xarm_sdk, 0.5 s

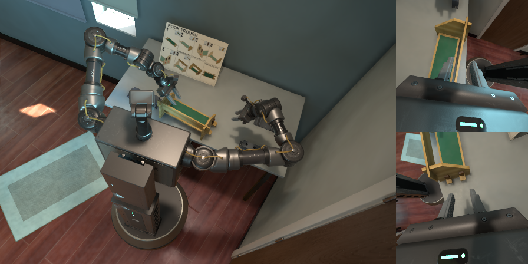R 456 -347 218, 10 52 -85, 98 -18 0, 36. L 411 -16 250, -12 -63 -77, -98 19 0, 40. Base. Camera -431 -278 1569, 47 6 -88, 32 -94 10
right.set_servo_cartesian([456.0, -347.5, 218.3, 179.7, -32.3, 79.6])
right.set_gripper_position(282)
left.set_servo_cartesian([410.6, -16.2, 249.8, 179.8, -39.9, -100.6])
left.set_gripper_position(312)
base.move(0.0, 0.0, 0.0)

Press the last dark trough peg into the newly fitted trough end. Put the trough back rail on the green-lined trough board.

finish()
